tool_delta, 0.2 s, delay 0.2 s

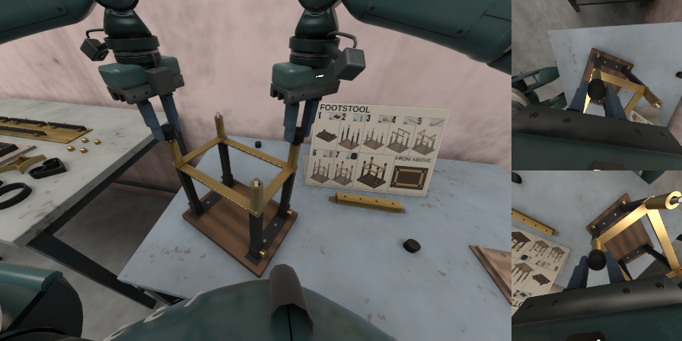R 83 174 308, 0 100 0, -87 0 -50, 31. L -183 175 321, 0 100 0, 47 0 88, 31. Base. Head 8 42. Camera 490, 0 67 74, 100 0 0

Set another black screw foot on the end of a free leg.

R500500505500500548494 L500500504500500549494
